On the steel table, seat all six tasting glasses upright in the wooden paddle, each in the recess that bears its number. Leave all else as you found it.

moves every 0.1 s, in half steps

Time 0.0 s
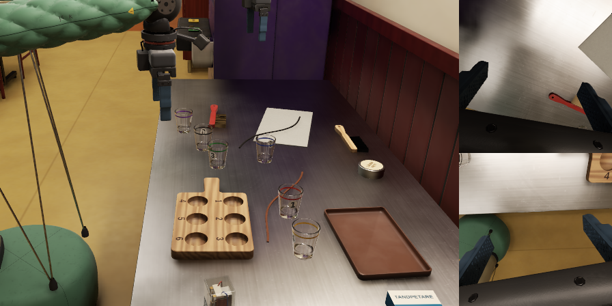C526 R466596491500600500526500403110e350552441 L522586629500600500526500403110e434542721

R498496501500500500494 L498496501
R507502506500494500500
R522512511500484500487
R537520519500474500500
R546524523500470500493
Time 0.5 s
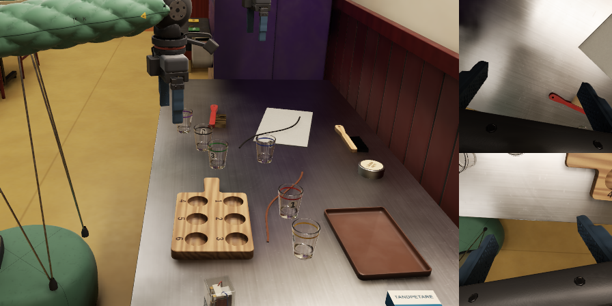C526 R472600494499600500538500408090e356550440 L522586629500600500526500403110e435542721

R552526524500468498500
R552528524500466498493
R550526524500466498500
R548526523500466498493
R548526523500466498500
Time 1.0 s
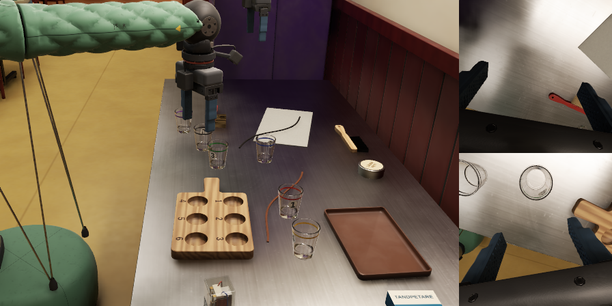C526 R487608499500600500564500423076e373543440 L522586629500600500526500403110e435542721

R550528524500466500496
R546524523500470500500
R537518519500476498500
R522510513500484498500
R507502506
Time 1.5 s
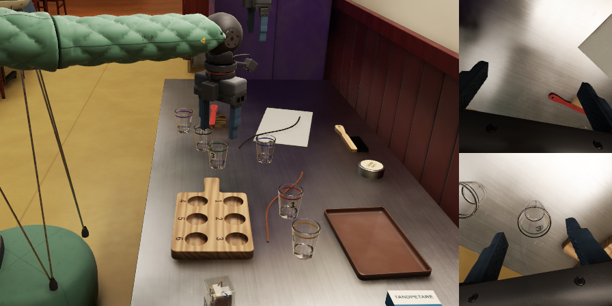C526 R497614504499600500579500439072e384548445 L522586629500600500526500403110e435542721

hold
R496496501
hold
L498498501
hold
R496494501
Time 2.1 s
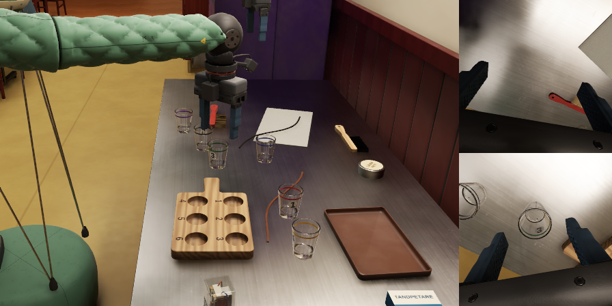C526 R497614504500600500579500439072e384548445 L522586629500600500526500403110e434542721

R494492501
hold
hold
hold
R498516501
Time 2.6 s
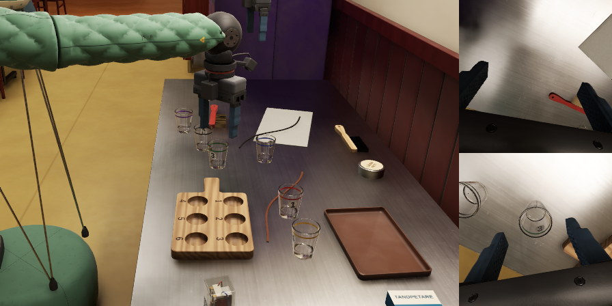C526 R496614504500600500579500439072e384548445 L522586629500600500526500403110e434542721

R500534502
R498546501
R498546500
R498542501
R498532501500500498460
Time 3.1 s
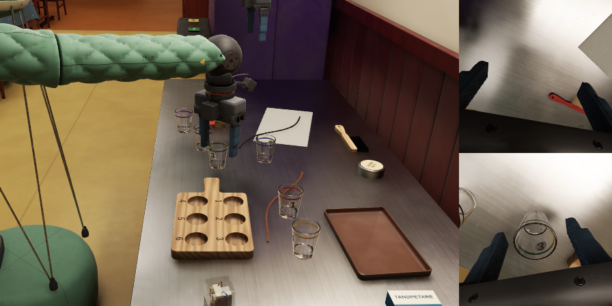C526 R497626504500600500579500439072e384554448 L522586629500600500526500403110e434542721

R498518501500500498460
R496508501500500500460
R498500501498500500460
R496500501498500500490e507520514
R496500499500500500490
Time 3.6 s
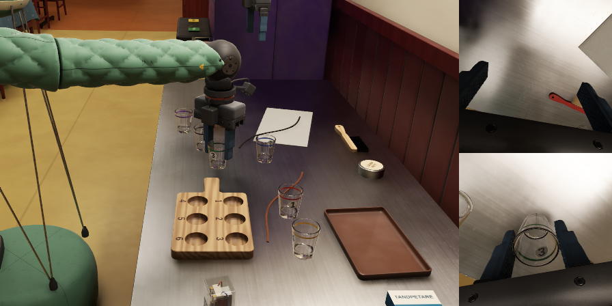C526 R497628504500600500579500439046e383555448 L522586629500600500526500403110e434542721

R496500499500500500490
hold
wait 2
R498474501
R497446497
R500416482
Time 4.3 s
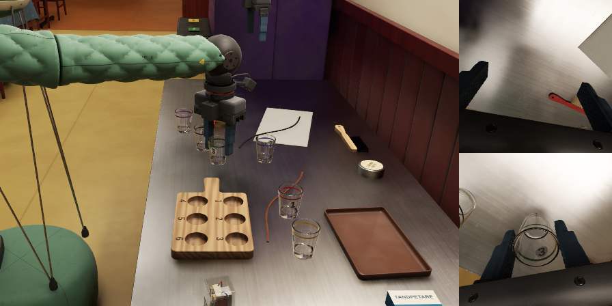C526 R497624504500600500579500439046e383553447 L522586629500600500526500403110e434542721

R501406461
R505420435
R508442412e496458481
R510468396
R511484390500500500500
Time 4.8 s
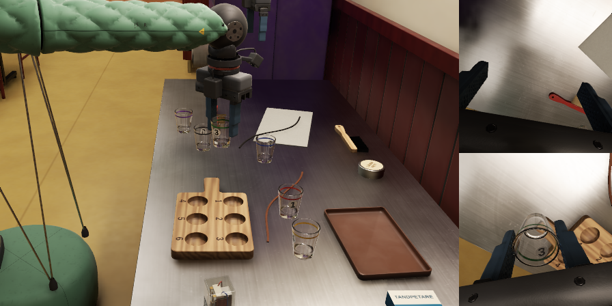C526 R499607486500600500579500439046e381538439 L522586629500600500526500403110e434542721

R511494390
R512496388
R512496388
R511496392
R509496389
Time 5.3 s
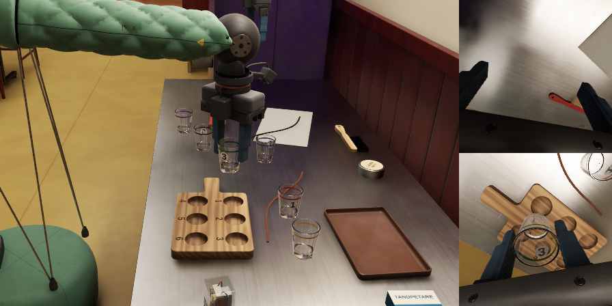C526 R503607456500600501579500439046e378531437 L522586629500600500526500403110e434542722

R507498391
R509496391
R509496397
R507496417
R501494441
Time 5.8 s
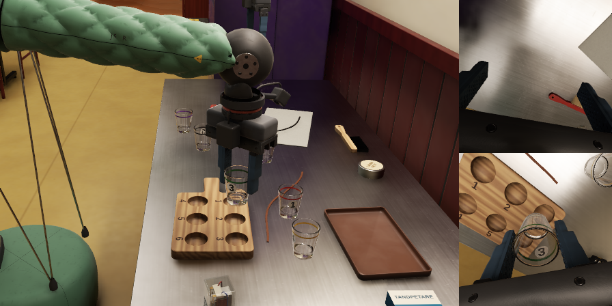C526 R506607429500600501579500439046e380529437 L522586629500600500526500403110e434542722

R497494470
hold
hold
hold
R493518504
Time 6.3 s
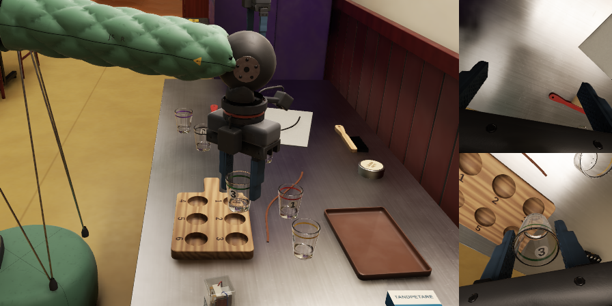C526 R507607425500600500579500439046e381529437 L522586629500600500526500403110e434542722

R490540506
R491558504500500500500
R493560503
R495548503
R493532503
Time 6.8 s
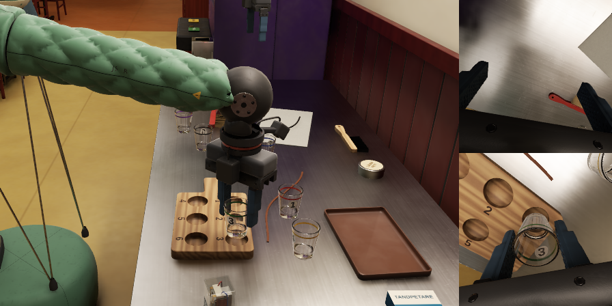C526 R506622426500600500579500439046e382537440 L522586629500600500526500403110e434542722

R494520501
R494518501
R494510501
R494504499500500500511
hold
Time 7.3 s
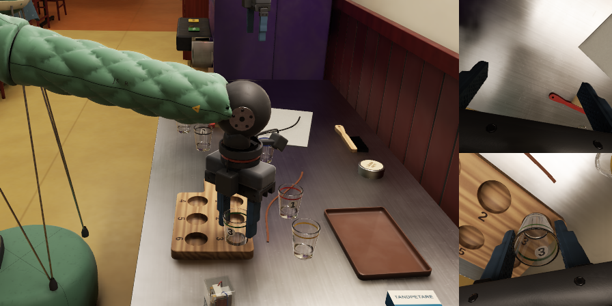C526 R506626426500600500579500439046e383540441 L522586629500600500526500403110e434542722

hold
hold
hold
hold
hold
hold
